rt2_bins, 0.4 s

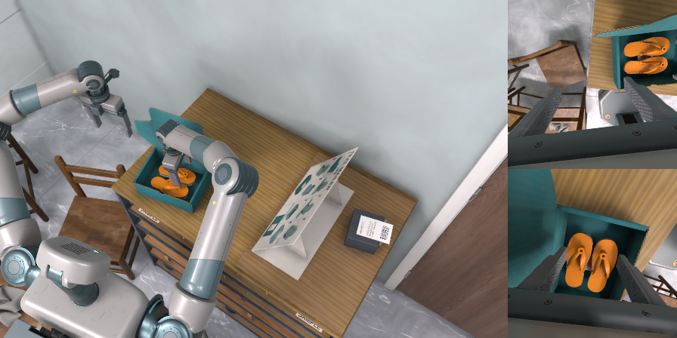R 606 54 124, 6 0 -100, -99 -10 -6, 89. L 599 300 269, 0 0 -100, 5 -100 0, 110. Base. Camera -100 -523 1544, 49 21 -85, 39 -92 0

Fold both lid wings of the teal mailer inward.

0 125 111 172 125 130 233 77 146 107 128 128 128 98 35 128 128 128
